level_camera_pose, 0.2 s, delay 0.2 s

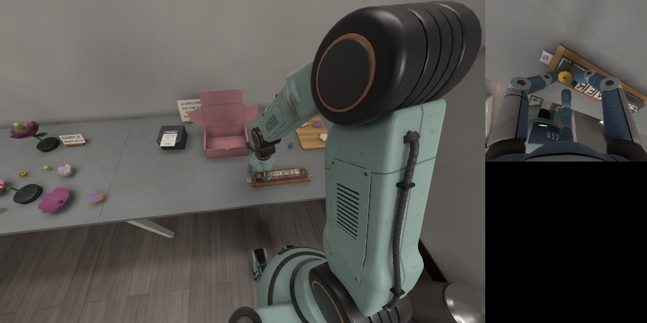R 76 638 344, 1 100 0, 99 -1 11, 30, tips 0 -23 147, 20 12 146, -20 12 147. Base. Head -6 57. Camera 700, 0 84 54, 100 0 0
R519660336501600500599499511030t500500500i500500500m500500500 B500500500 E500500

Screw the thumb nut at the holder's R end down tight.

R519658336501600500599499511030
